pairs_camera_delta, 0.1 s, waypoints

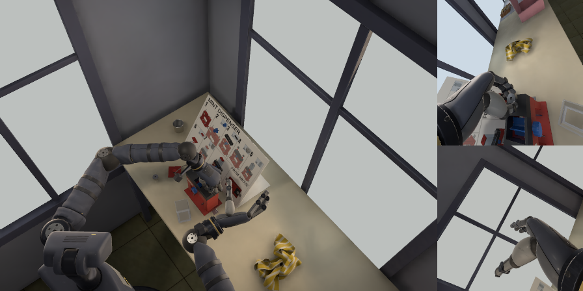R 87 132 1260, 31 -90 31, 95 27 -17, 96, tips 15 -12 123, 21 106 124, 4 106 125, -13 107 122, -28 104 102. L -33 178 1681, 0 53 85, -88 -40 25, 18, tips 15 -30 124, 24 -63 125, 6 -63 125, -10 -43 56, -22 -42 51. Base. Camera 1686, 0 -54 -84

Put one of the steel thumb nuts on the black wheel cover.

R: position x=-1 y=+1 z=+0 rotation rx=+0.2 ry=-0.2 rz=-0.3 | L: position x=-1 y=+1 z=-2 rotation rx=-0.3 ry=+7.2 rz=+11.3 grip=-14 thumb thumb_x=+0 thumb_y=-11 thumb_z=-3 index index_x=-1 index_y=+7 index_z=-2 middle middle_x=+0 middle_y=+8 middle_z=-3 ring ring_x=+0 ring_y=+0 ring_z=+0 little little_x=+1 little_y=+2 little_z=+1 | base forward=+0 left=+0 turn_left=+0.0
